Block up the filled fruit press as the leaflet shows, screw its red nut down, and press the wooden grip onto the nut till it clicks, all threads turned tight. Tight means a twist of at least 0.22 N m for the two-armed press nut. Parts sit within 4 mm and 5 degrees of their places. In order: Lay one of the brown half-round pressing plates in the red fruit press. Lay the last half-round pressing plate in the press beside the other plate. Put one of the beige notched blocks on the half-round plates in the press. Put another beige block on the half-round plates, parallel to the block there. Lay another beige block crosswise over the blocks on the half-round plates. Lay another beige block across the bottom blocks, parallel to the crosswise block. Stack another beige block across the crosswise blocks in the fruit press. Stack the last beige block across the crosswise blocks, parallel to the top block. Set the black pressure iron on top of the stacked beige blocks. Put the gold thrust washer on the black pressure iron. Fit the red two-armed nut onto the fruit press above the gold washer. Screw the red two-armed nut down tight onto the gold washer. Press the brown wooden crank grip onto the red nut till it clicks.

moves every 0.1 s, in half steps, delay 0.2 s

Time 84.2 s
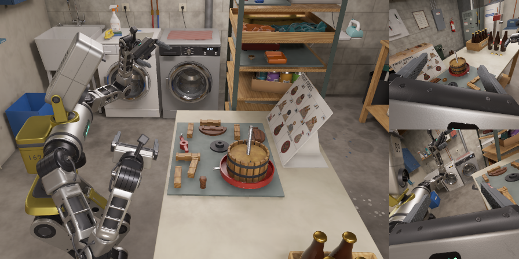C532 R453642464496507600597525502110e424702401 L463610571573507432437544436110e403673629

hold
R500496500 L500496500
R500486500e500486500 L500486500e500486500
R500472500e499472502 L500472500e498472499
R500460500e499460502 L500460500e498460499
R500452500e501452498 L500452500e502452501
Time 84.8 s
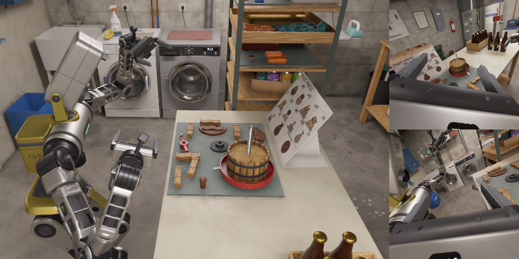C532 R453639464496507600597525502110e424701401 L463608571573507432437543436110e403671629

R500448500e504448495 L500446500e504448500
R500452500e504454497 L500452500e504454500
R500458500e502460501 L500460500e500460500
R500460500e500462500 L500462500e500462500
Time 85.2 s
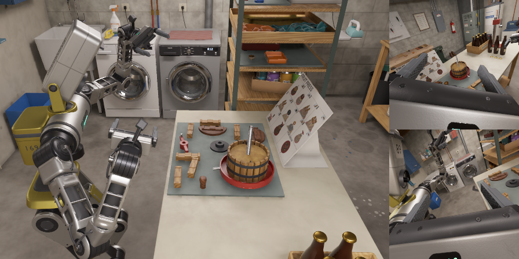C532 R453627464496507600597525502110e424688401 L463596571573507432437543436110e404658629

R500462500e500462500 L500460500e500462500
R500462500e500462500 L500460500e500462500
R500462500e499462502 L500464500e498464499
R500460500e497460501 L500462500e498462499
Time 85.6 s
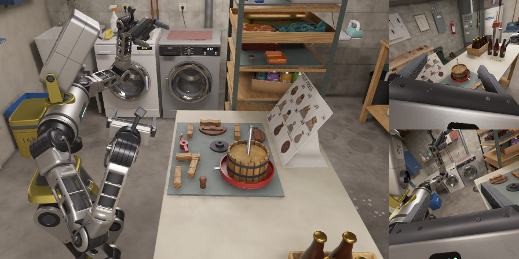C532 R453619464496507600597525502110e425680401 L463587571573507433437544436110e404650629

R500456500e498456499 L500456500e500456500
R500460500e498458499 L500458500e497458501
R500470500e495468502 L500470500e495468502
R500484500e496482505 L500484500e495482502
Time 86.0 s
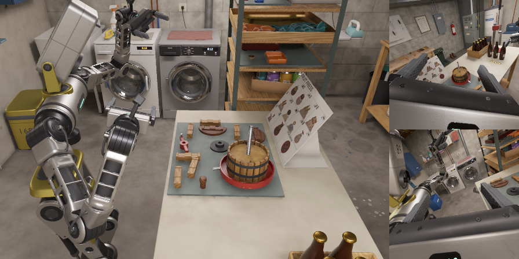C532 R453610464496507600597525502110e424672401 L463579571573507432437544436110e404643629

R500494500 L500494500
hold
hold
hold
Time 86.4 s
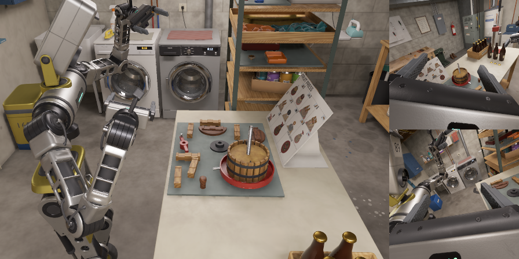C532 R453607464496507600597525502110e424668401 L463576571573507433437544436110e403638629

hold
B500500496
B500500488
B500500478
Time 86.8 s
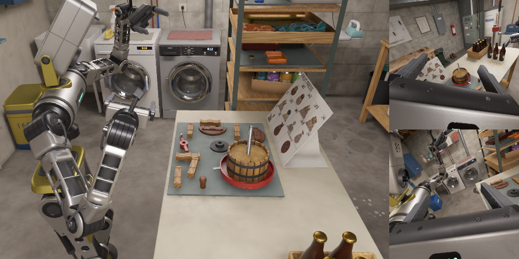C532 R453607464496507600597525502110e424668401 L463576571573507432437544436110e403638629

B500500469
L501500498 B500500461
R499500497 B500500453
B500500446
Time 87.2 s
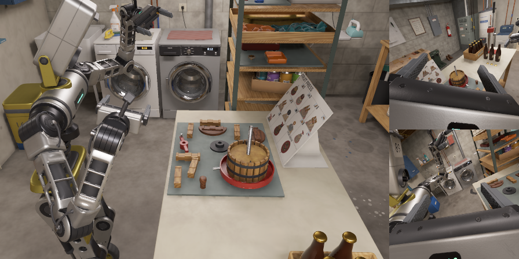C532 R450607458504507600597525494110e417668398 L468576563568507427432544441110e411638626

B500500440
B500500434
L501500498 B500500429
B500500425
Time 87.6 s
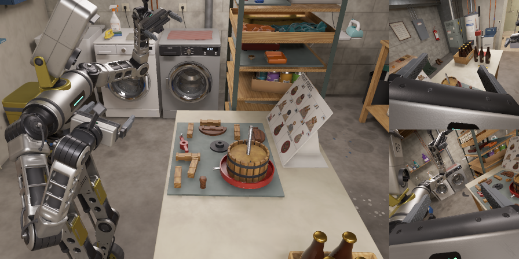C532 R440607444521507598594525478110e399668391 L476576545554507416423544454110e430638618

B500500423
B500500421
B500500420
B500500421
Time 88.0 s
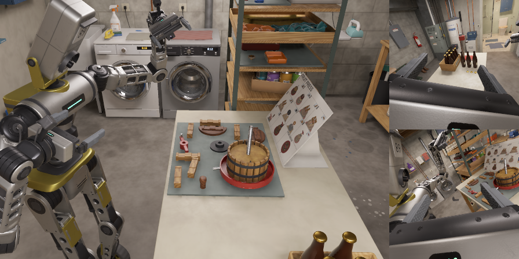C532 R422607427546507589585525454110e365668387 L483576515530507405413544475110e460638595

B500500423
B500500426
B500500429
B500500434
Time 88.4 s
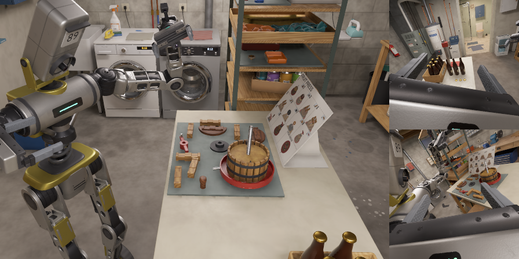C532 R404607417564507577573525437110e344668389 L483576490510507401410544494110e475638576

B500500440
B500500446
B500500453
L501500503 B500500462
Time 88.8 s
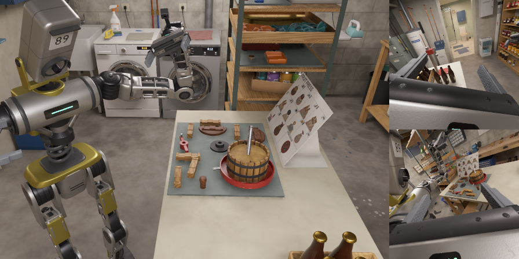C532 R386607412578507563559525424110e320668397 L477576467490507401411544512110e487638553

B500500470
R502500501 B500500479
B500500488
R502500501 L501500503 B503500499
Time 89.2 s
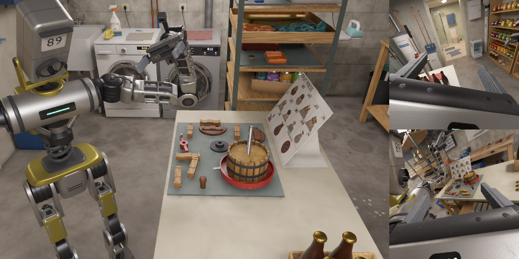C532 R376607410584507554551525418110e308668403 L473576456479507402413544522110e492638538

B513500512
L503500499 B528501528
R507502495 L507502495 B542502541
B551502550
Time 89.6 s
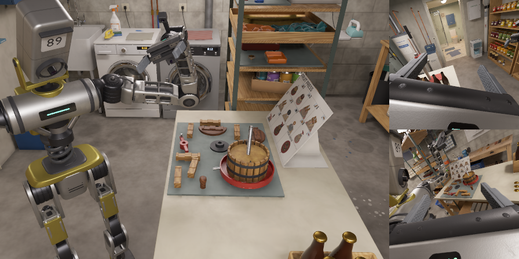C532 R379607408583507555552525418110e308668402 L475575455480507402412544520110e494638536

L504502500 B553502552
B550502549
B541502540
B526501527
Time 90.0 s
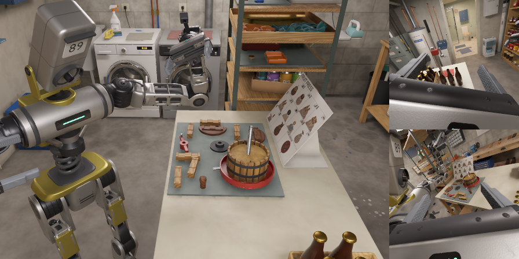C532 R409607393574507567564526427110e337668379 L497576455495507400410543507110e502638537

L495498502 B510500511
L490496502
R493498501
hold
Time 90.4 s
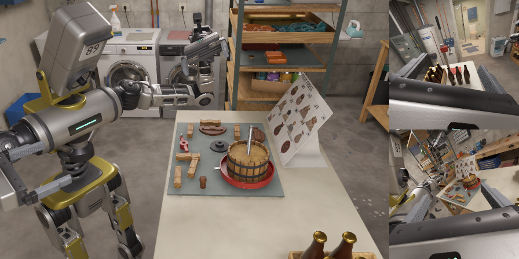C532 R423607389569507572569526432110e357668366 L506576456502507400410543501110e506638539

hold
hold
hold
hold
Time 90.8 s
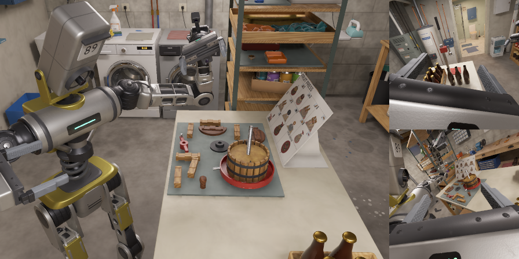C532 R421607389569507572568525431110e356668367 L505576456502507400410543501110e506638539

hold
L503500499
L510504498502498505500
L525514494506494516500
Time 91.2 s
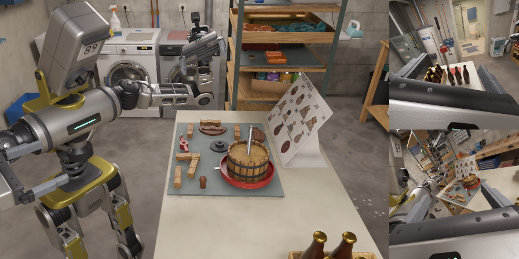C532 R421607389569507572568525431110e356668367 L506576456502507400410544501110e506638539

L543524489511488528500
L561536489515482538500
L578548491517476548500
L592564493520470556500
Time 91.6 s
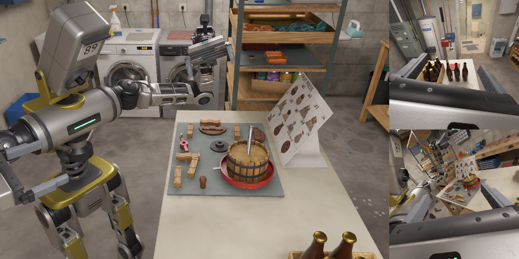C532 R422607389569507572568525431110e356668367 L513580454507514401404529497110e506637539

L605578499523462564500
L613594510524452569500
L619608526525442574500e497486510
L620620546525434577500e496484513
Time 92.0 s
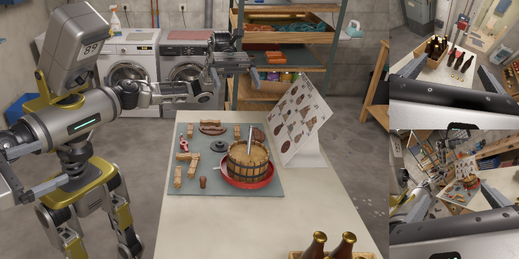C532 R421607389569507572568525431110e356668367 L534595453520536409405486474110e506635540

L616630569526424575500e496484513
L607636591525414572500e496488513
L597634613525408568500e497486512
L580630634526402561500e497486510
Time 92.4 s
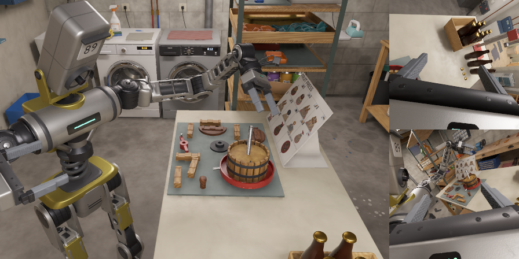C532 R421607389569507572568525431110e356668367 L562626468534571438462451422110e505632543

L562620649526398552500e497490512
L543608660528398544500e496488513
L526592663527400535500e493492514
L510576660529404527500e494494513
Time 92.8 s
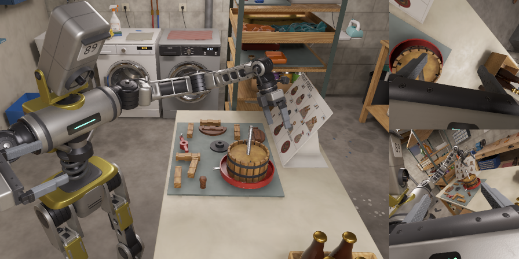C532 R422607389569507572568525431110e356668367 L577653499530594481546468417110e504629546

L494560650528412520500e497494512
L485544637526422515500e497494512
L481532619525432512500e497496507
L480520597523444507500e497496505
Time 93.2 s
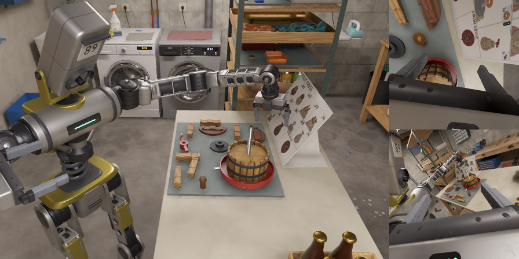C532 R422607389569507572568525431110e356668367 L577667533514598516592493462110e503628548

L481512573518458504500
L485506550513470502500
L491504529508484502500
hold
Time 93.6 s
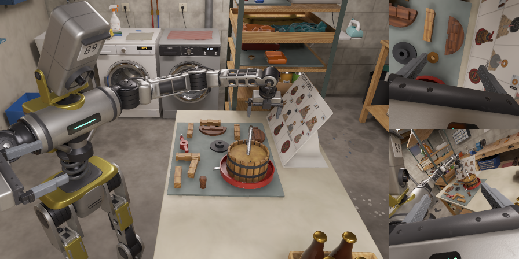C532 R422607389569507572568525431110e356668367 L573670549502595531600500493110e502627549

L500500500
hold
hold
L501520503500500500460
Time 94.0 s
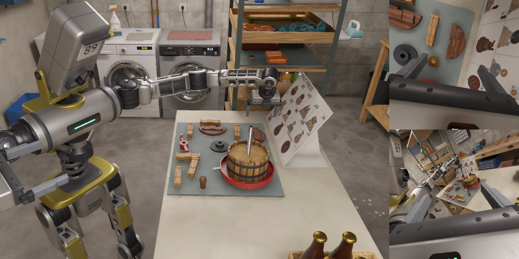C532 R421607389569507572568525431110e356668367 L572670551500594533600500498110e502628549

L502544505500500500460
L500566509500500500460
L502576510499500497467
L502576510
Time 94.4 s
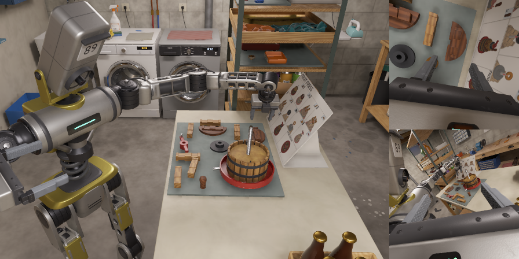C532 R422607389569507572568525431110e356668367 L572679552500594534600500498061e502630550

L500568509
L500554504500502500500
L501540503
L501522503
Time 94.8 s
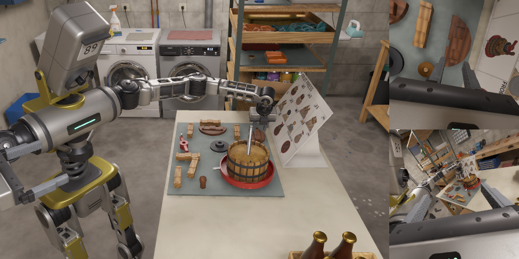C532 R422607389569507572568525431110e356668367 L573693554501594533600499498037e502634550

hold
hold
hold
L501518507
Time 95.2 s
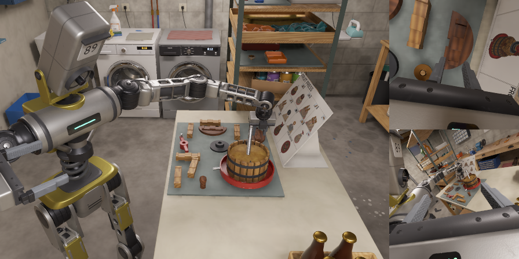C532 R421607389569507572568525431110e356668367 L573697555502594533600499497037e502635550

L501536512
L501538512
L501530507
L501516503
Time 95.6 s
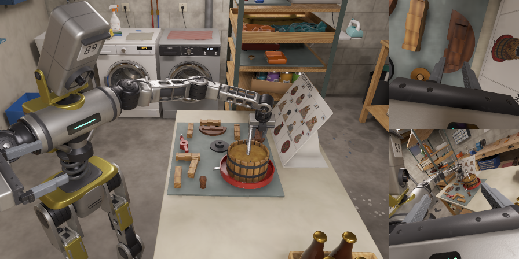C532 R422607389569507572568525431110e356668367 L573702556501594533600500497037e502637549

hold
hold
L500504500500500500463
hold
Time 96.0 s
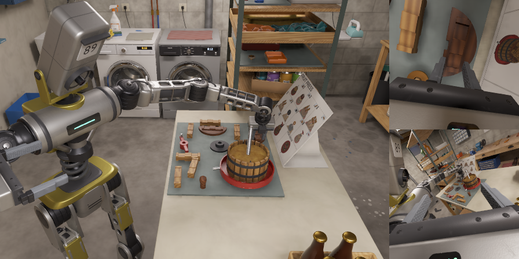C532 R421607389569507572568525431110e356668367 L573704557501594533600499497037e502638548

hold
hold
L500500500
L501480498
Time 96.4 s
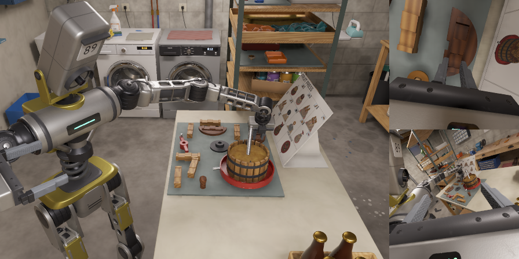C532 R421607389569507572568525431110e356668367 L573704557501594533600500497025e502638548

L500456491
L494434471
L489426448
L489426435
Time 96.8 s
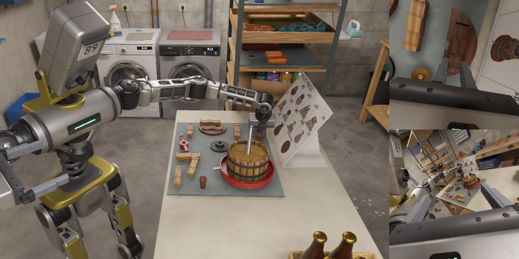C532 R422607389569507572568525431110e356668367 L573698555502594533600499497025e502636549

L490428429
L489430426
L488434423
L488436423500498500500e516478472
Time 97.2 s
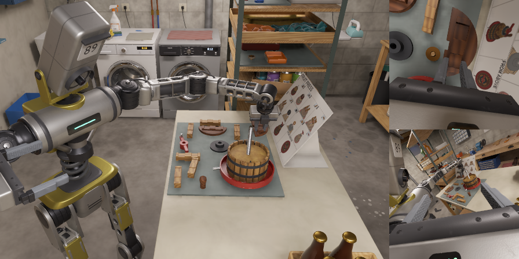C532 R422607389569507572568525431110e356668367 L570682541502594533600499497025e502632550

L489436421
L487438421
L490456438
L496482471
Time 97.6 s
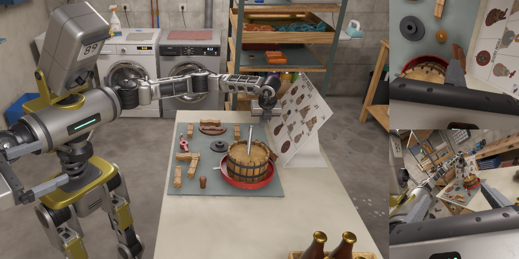C532 R421607389569507572568525431110e356668367 L568667523502594533600499498000e505628543

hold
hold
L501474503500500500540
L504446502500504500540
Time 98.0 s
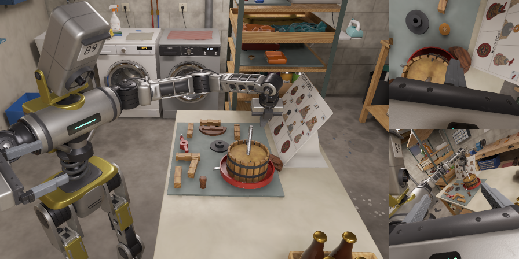C532 R422607389569507572568525431110e356668367 L567663518502594533600499498000e507626539

L510428494497520501540e502458487
L516422481496538500540e500450487
L519438465493554501540e502466483
L518464453492564503534e503484484
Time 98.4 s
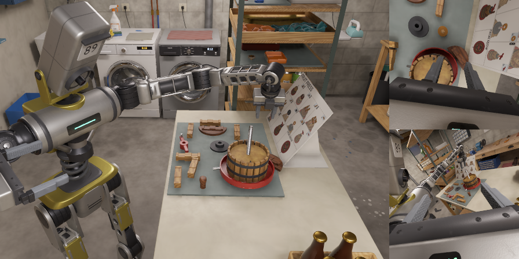C532 R422607389569507572568525431110e356668367 L568651517505595531599499487062e507621537

L520486450492568503500e503490488
L518498453493568505500
L515506463493568505500
L515512474493568505500
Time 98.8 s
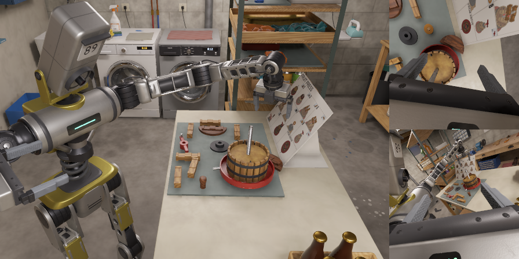C532 R422607389569507572568525431110e356668367 L572644507515597521582499442110e508616534

L513518486495568506500
L512522494497568507500
L510526503497568507500
L507528508497568510500
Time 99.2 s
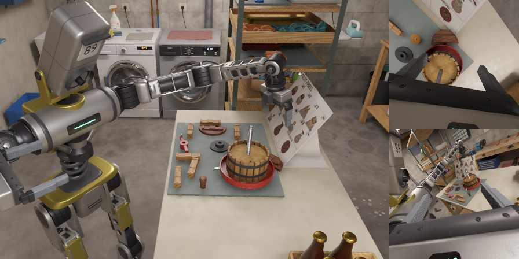C532 R421607389569507572568525431110e356668367 L575647502518598508542499409110e508617533

L507532514500570509500
L507534517500570509500
L507536523502568510500
L505538527503568508500
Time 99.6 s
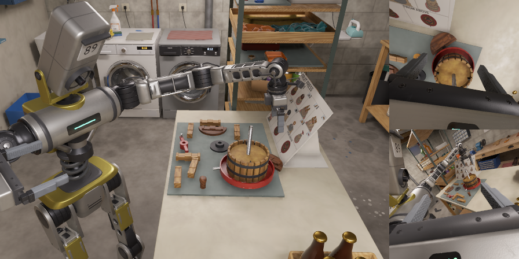C532 R422607389569507572568525431110e356668367 L577653504512599498490500400110e508619535

L505538531504568506500
L506538534505568507500
L506540534505568507500
L506540534506570505500
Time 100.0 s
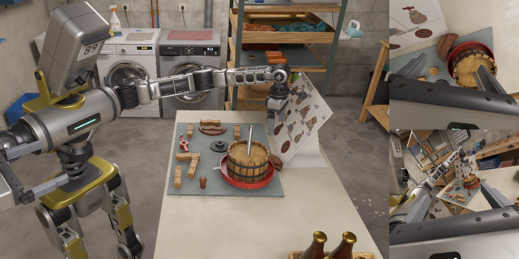C532 R421607389569507572568525431110e356668367 L578662510504600496442500419110e508621534

L505540531509570504500
L505540527509568504500
L503540521508568502500
L500540518509568500500
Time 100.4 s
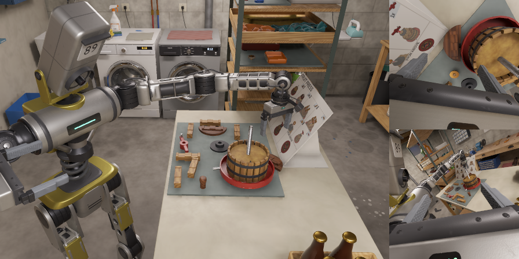C532 R421607389569507572568525431110e356668367 L579671517499600501409500459110e509623530

L500542513509568500500
L499542506509568500500
L498540499510568498500
L497540492508568497500
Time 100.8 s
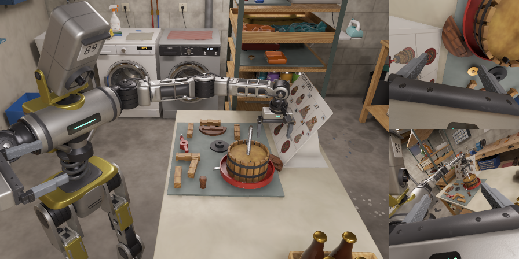C532 R422607389569507572568525431110e356668367 L580681521502600509401500517110e509628533

L495540487506564496500
L493536483506556496500
L494526484505544498500
L496518489504530497500
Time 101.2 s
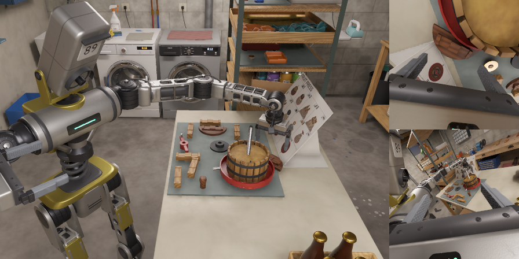C532 R422607389569507572568525431110e356668367 L579689518509599512418500557110e507631538

L497510492501516498500
L499504497500506500500
hold
hold
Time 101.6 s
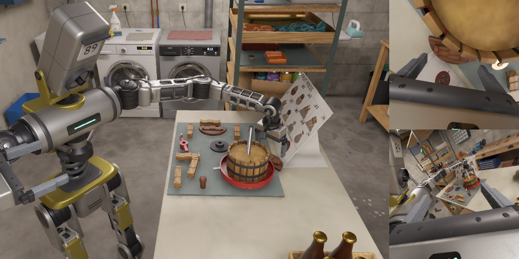C532 R421607389569507572568525431110e356668367 L578692516513598512431500573110e506632540

L500516500
L501530503
L503536504
L503536504
